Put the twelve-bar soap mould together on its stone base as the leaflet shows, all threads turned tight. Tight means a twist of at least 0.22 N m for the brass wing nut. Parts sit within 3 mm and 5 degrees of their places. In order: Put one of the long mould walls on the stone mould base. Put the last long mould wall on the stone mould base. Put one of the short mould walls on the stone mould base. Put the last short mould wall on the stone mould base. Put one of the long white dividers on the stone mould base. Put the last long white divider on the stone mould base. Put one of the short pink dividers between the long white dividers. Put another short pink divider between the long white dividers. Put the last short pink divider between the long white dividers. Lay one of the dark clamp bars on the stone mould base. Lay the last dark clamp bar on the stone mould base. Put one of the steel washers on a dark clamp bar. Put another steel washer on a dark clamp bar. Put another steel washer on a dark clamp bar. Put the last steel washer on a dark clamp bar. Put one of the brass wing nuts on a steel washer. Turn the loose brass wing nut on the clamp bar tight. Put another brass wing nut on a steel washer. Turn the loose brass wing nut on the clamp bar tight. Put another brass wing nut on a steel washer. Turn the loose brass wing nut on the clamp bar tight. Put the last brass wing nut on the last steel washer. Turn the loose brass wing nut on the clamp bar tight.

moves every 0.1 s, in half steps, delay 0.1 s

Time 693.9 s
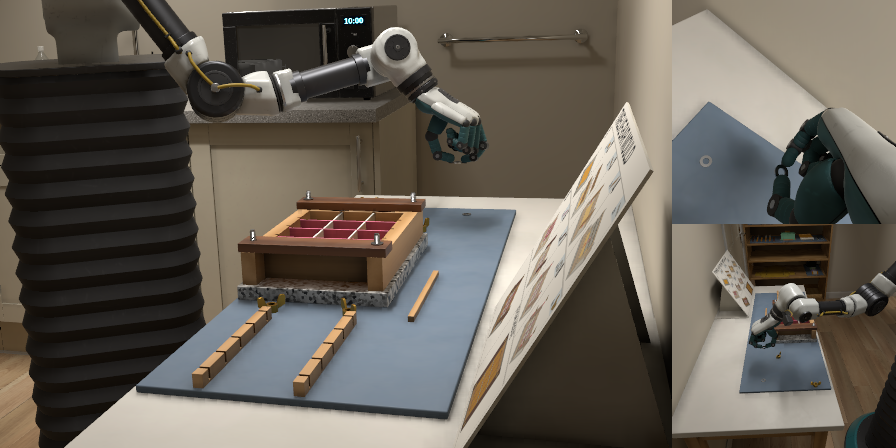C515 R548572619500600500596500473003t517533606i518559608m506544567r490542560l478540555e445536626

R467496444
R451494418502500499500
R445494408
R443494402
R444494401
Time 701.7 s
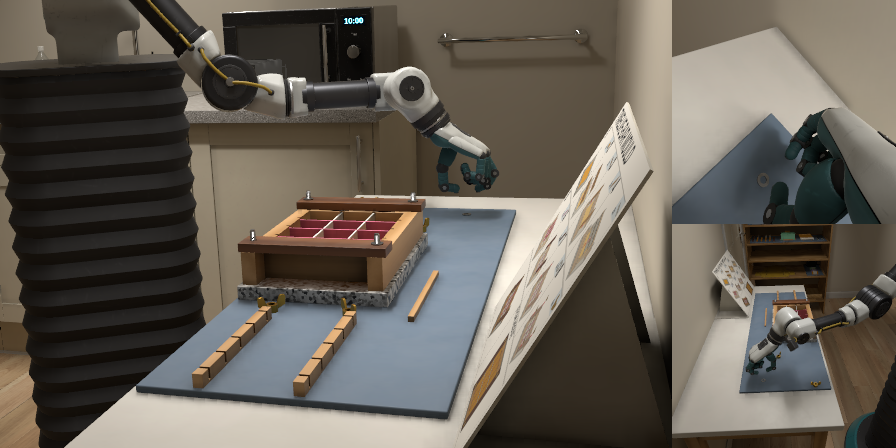C515 R554590634500600500600500499014t517526606i517568608m506544574r490540566l479539559e450534635

R499538503
R498530501
R498520501
R496510501
hold
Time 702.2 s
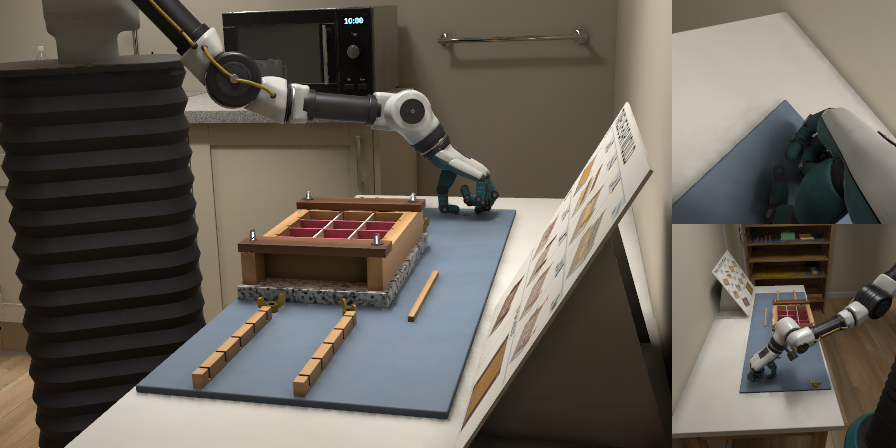C515 R554599634500600500600500499014t517526606i517567607m506544574r490540566l479539559e452532636

hold
Rt500504500i500496500
hold
Rt500504500i500496500
Ri500496501
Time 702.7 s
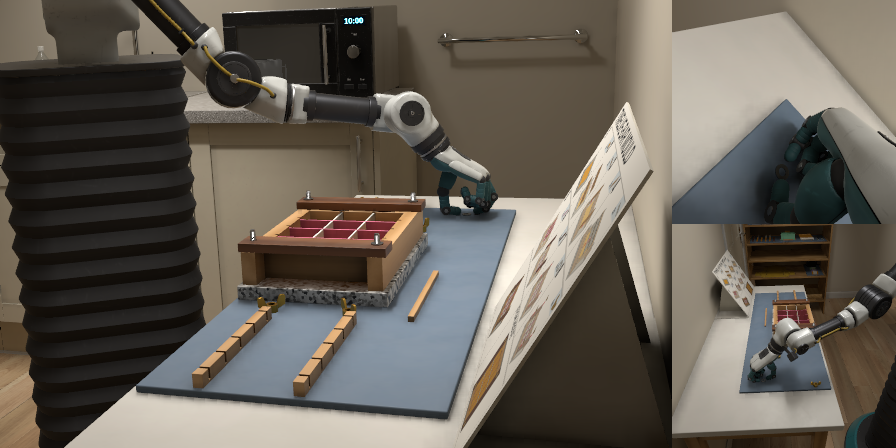C515 R554599634500600500600500499009t517530606i518564607m507544574r490540566l479539559e452533637

Ri500496501
Rt501502500i501495500
Rt501503500i501495500
Rt500503500i500495500
Rt500503500i500495500
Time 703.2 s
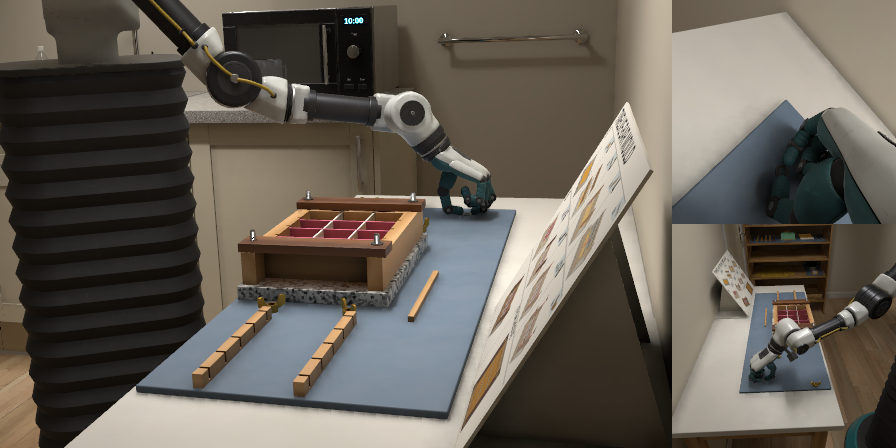C515 R554598634501600500600499499003t518533607i518559608m507544574r490540566l479539559e452532637

Rt500499499i500499499
Rt500502498i501497498m500500498r500501498l500500498
Rm500500497r500500497
Rt500504499i500496499m500500497r500500497l501500497
Ri500496499m500500497r500500497
Rm500500497r500500497l501501498
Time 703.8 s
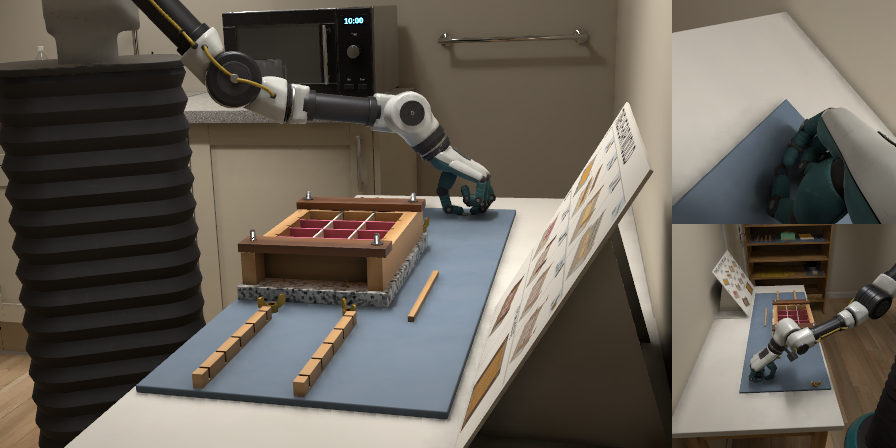C515 R554599634501600500600499499003t517533606i518559608m507544571r490540563l479539557e452533637

Rm500500497r500500497l500500498
Ri501495498m500500497l500500498
hold
R496496500m500500497r500501498l500501498
R496488501
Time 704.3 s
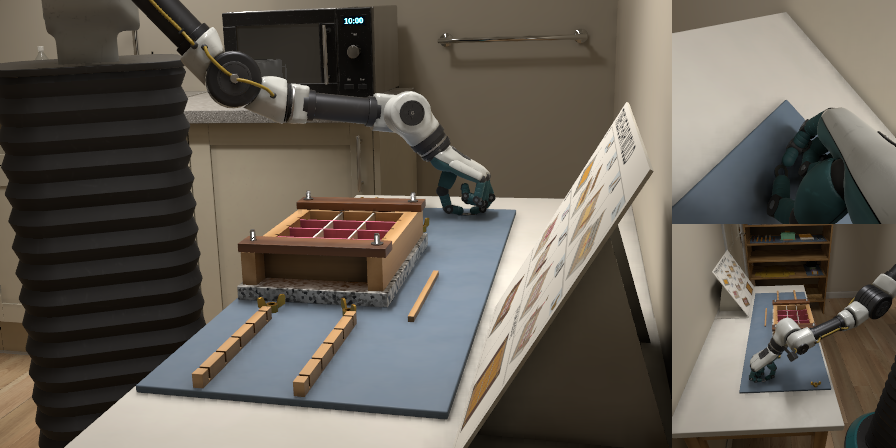C515 R554598634500600500600500499003t517533607i518559608m507544566r491540559l479540553e452533636

R496478501
R498470501i501496498r499502499l500501500
R498458501t500503498i500498499m500500501r499501500
R498438501m500500502r500500502l500500501
R500418500l501499502
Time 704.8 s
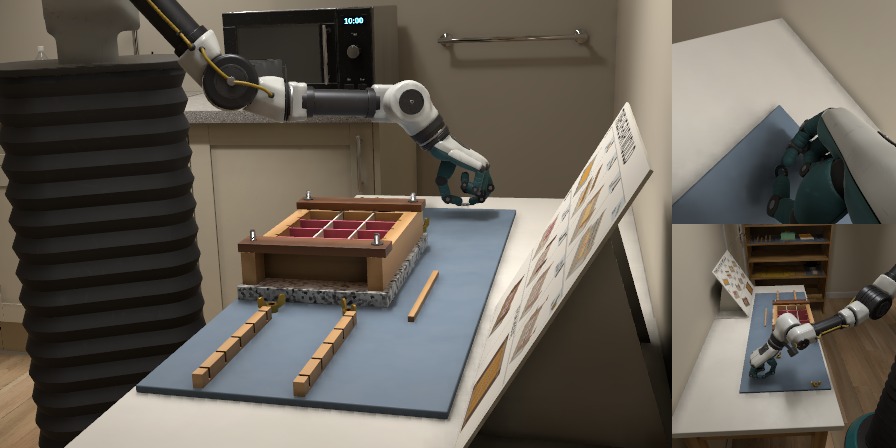C515 R554591634500600500600500499003t517533607i518559608m507544566r490542558l478541553e450534635

R498406501m500500502r500500502
R498412501
R499424503
R499450503
R498474501
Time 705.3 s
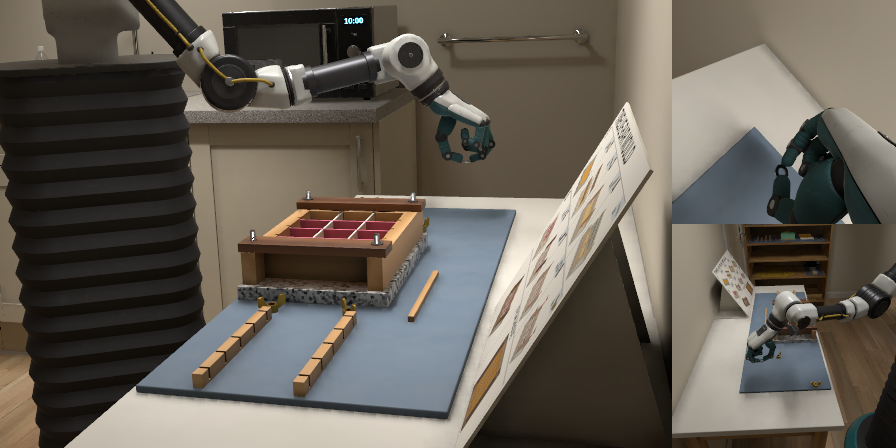C515 R554572634500600500600500499003t517533606i518559608m507544568r490541560l479540554e450534633

hold
hold
hold
R497496503 B500499497
B498498487
B496496472
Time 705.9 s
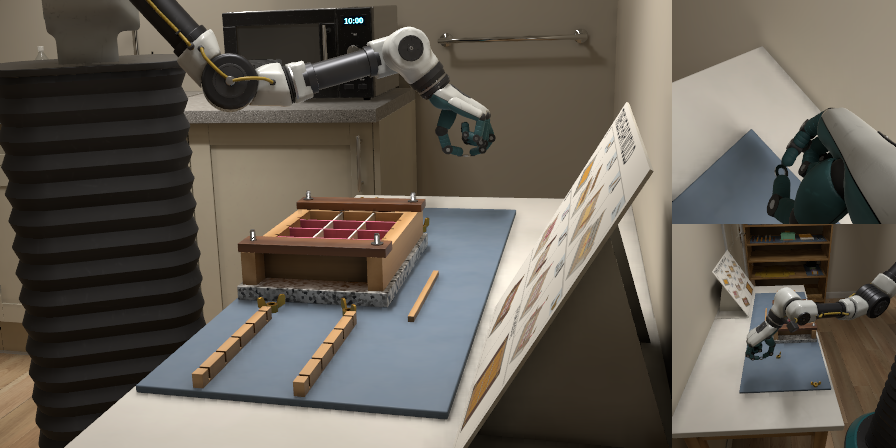C515 R554571633500600500600500498003t517533606i518559608m507544568r490541560l479540554e449533632

B494493458
R495496498 B493491447
Rt501501499i501497498 B491489438
B490488432
B490488429
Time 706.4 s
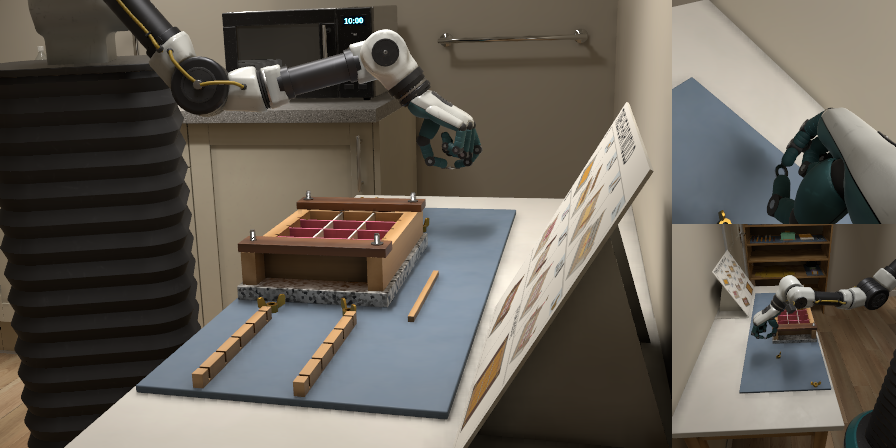C515 R539572596500600500598500479003t518533606i518559608m507544568r490541560l479540554e435534613

B490489430
B490489433
B491490439
B493491447
B495494460
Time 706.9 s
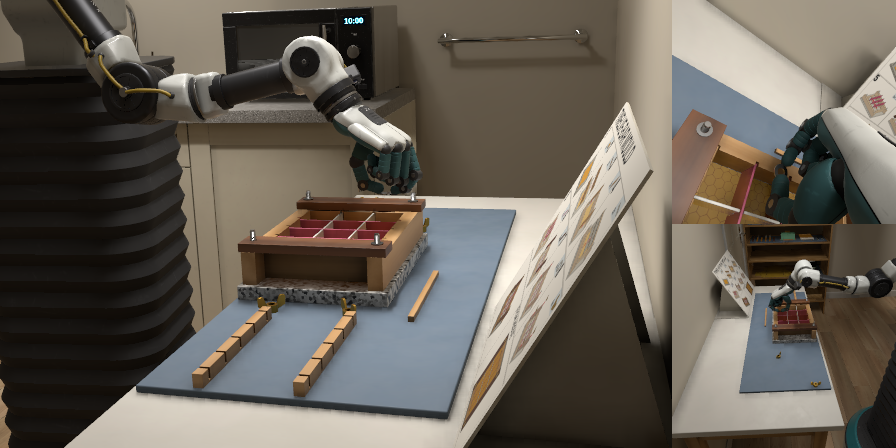C515 R508571553500600500589500455003t519533606i519559608m507544568r490541560l479540554e414534597

B496496474
B498498488
hold
hold
hold
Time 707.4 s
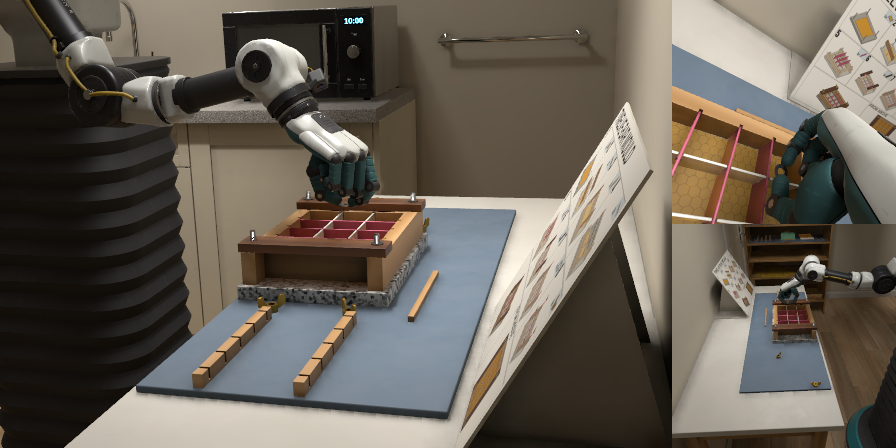C515 R499571543500600500586500449003t519533606i519559608m507544568r490541560l479540554e409533594

hold
hold
hold
Rt498501499
hold
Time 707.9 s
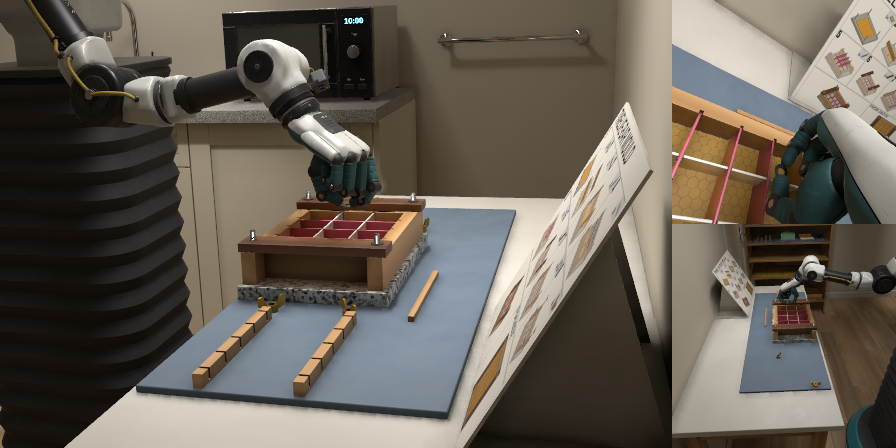C515 R499571543500600500586500449003t519533606i519559608m507544568r490541560l479540554e409534594

hold
R471496492500494500500
R442494478500486500500
R413496463500480500500
R402494459500478500500
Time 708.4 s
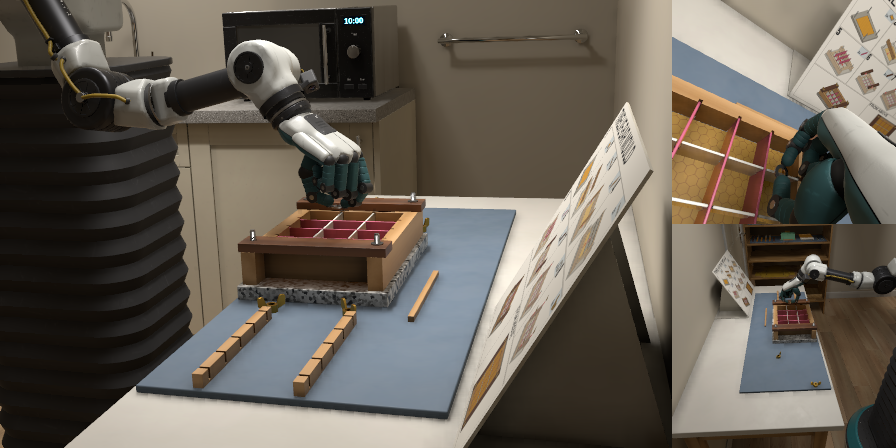C515 R492571540500600500589500454003t517533606i519559608m507544568r490541560l479540554e399536588

R396494459500476500500
R402494463500476500500
R423506472500480500500t500502499i500496498
R448514482500488500500t501503499m500500499r500500499
R476514492502494499500t501502499
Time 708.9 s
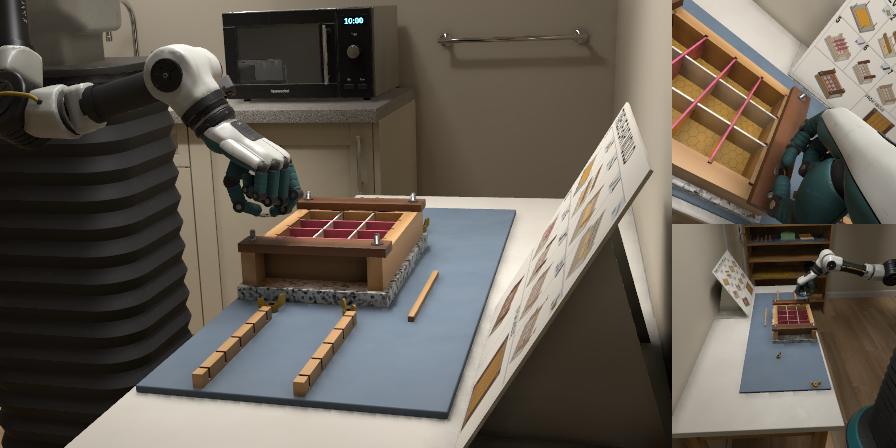C515 R470572531500600499596500472003t517533606i518559608m507544568r490541560l479540554e375534573

Rm499500500
Rt500502499i501497499m500500501r500500501
hold
hold
hold
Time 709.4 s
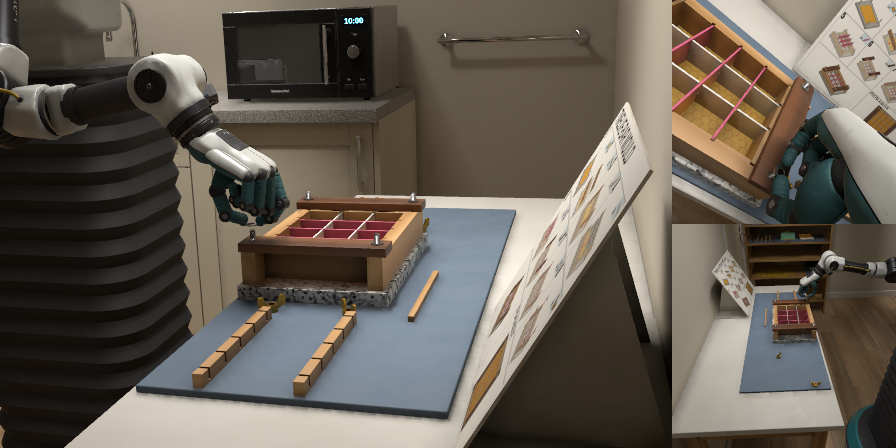C515 R468574530500600500596500473003t518533607i519558608m507544568r490541560l479540555e373534572

hold
R499498503
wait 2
R501498502
R501500502
R500502500
R501504502
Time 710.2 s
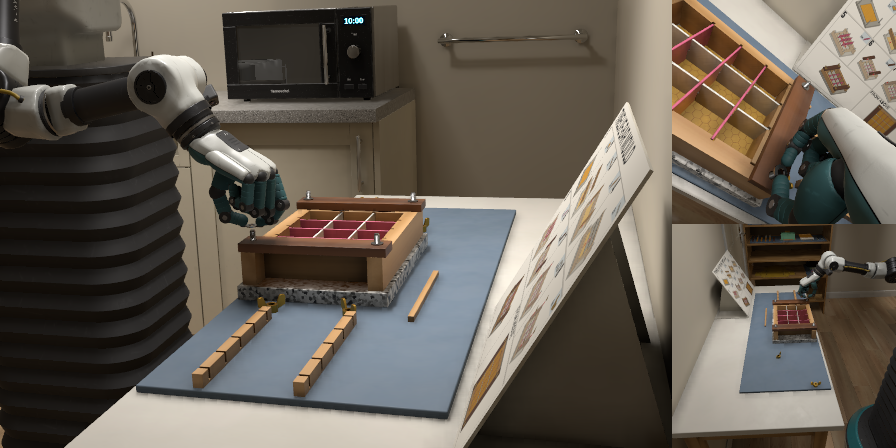C515 R468574530500600500596500473003t518533607i519558608m507544568r490541560l479540555e374534573

R501504502
R499504503498500501500
R499504503
R499504503
hold
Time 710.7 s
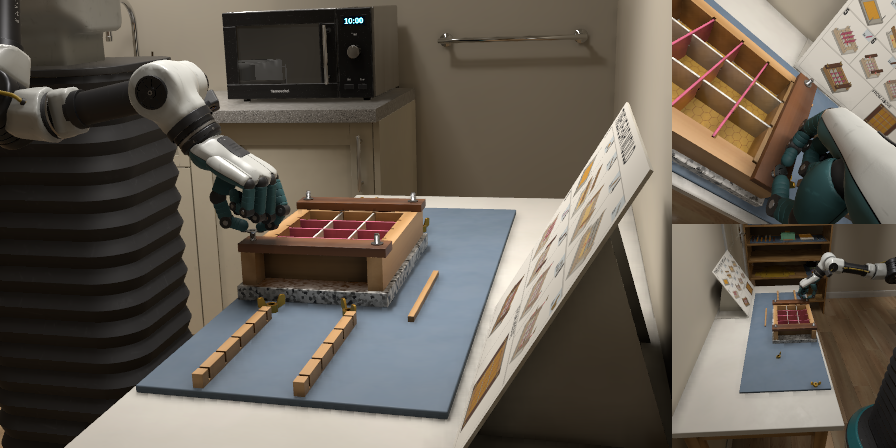C515 R468576530500600499596500473003t518533607i519559608m507544568r490541561l479540555e374535574

hold
hold
R499500503
R499504503
R499508503
R501506502t500501499
